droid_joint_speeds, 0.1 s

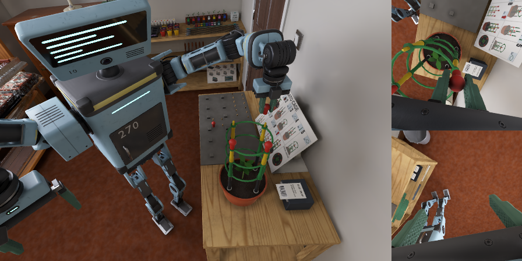R joints -7 135 29 94 134 -93 23, 375 -376 557, 3 0 -100, 0 -100 0, 110. L joints 123 44 -97 78 -73 105 -4, 489 312 477, -1 0 -100, 64 77 -1, 25. Torso joints 522. Base. Camera 730 -242 973, -53 45 -72, 71 70 -9

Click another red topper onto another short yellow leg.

[0.02, -0.01, 0.00, 0.02, 0.00, 0.00, 0.01, 0.00, -0.09, -0.03, -0.01, 0.01, -0.04, -0.09, 0.02, 0.81, 0.000, 0.000, 0.000, 0.00]
